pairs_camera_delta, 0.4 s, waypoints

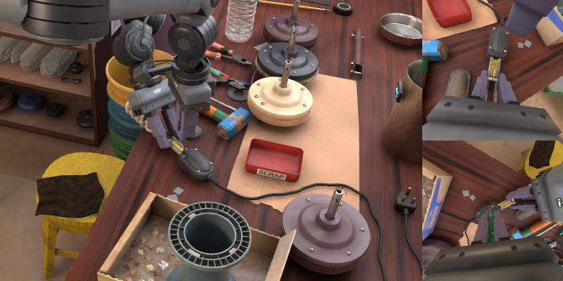R -49 -25 1037, -9 74 66, -38 -64 67, 13. L -88 -2 1137, 35 92 17, -75 39 -54, 25. Camera 782, 9 -74 -66

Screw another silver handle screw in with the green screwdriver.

R: position x=-1 y=+4 z=+2 rotation rx=-0.6 ry=+4.5 rz=+4.0 grip=-12 | L: position x=+0 y=+0 z=+0 rotation rx=-0.1 ry=+0.1 rz=+0.1 grip=-25
